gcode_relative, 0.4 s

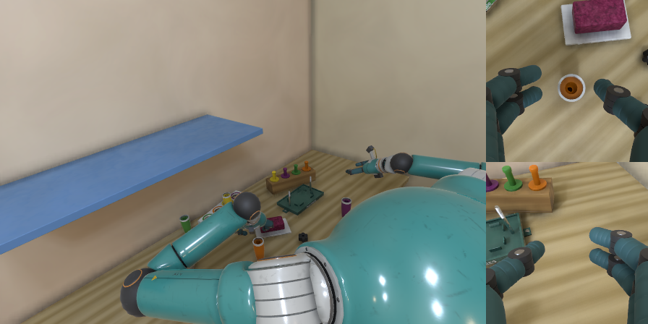R 555 -429 146, 87 0 -49, 0 -100 0, 43, tips 0 -30 145, 12 29 147, -12 30 147. L 457 111 144, 50 -25 -83, -46 -89 0, 50, tips 0 35 146, 12 -32 147, -12 -32 147. Base. Camera -176 367 745, 83 -33 -45, -42 -90 -12

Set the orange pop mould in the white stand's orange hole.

T1 G91 G1 X0.0 Y0.0 Z0.0 A0.0 B0.0 C0.0 S43.1
T2 G91 G1 X0.2 Y0.0 Z-5.8 A0.4 B0.5 C0.6 S50.1
